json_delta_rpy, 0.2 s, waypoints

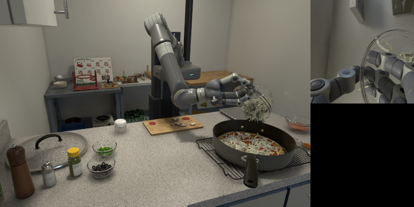R 724 64 1194, 51 82 27, -5 34 -94, 0, tips 0 -10 174, 30 14 176, 0 11 179, -30 16 180. Base. Camera 1430 -557 1415, -90 28 -33, 30 95 0

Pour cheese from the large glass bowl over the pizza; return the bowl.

{"arm": {"position": {"x": 33.0, "y": -31.6, "z": 0.9}, "rotation": {"roll": 0.6, "pitch": 0.1, "yaw": 0.0}, "thumb": {"thumb_x": 0.0, "thumb_y": 25.9, "thumb_z": -15.3}, "index": {"index_x": 0.0, "index_y": -10.3, "index_z": -3.9}, "middle": {"middle_x": 0.0, "middle_y": -19.7, "middle_z": -9.0}, "ring": {"ring_x": 0.0, "ring_y": -21.6, "ring_z": -8.9}}, "base": {"forward": 0.1, "left": 0.0, "turn_left": 0.0}}
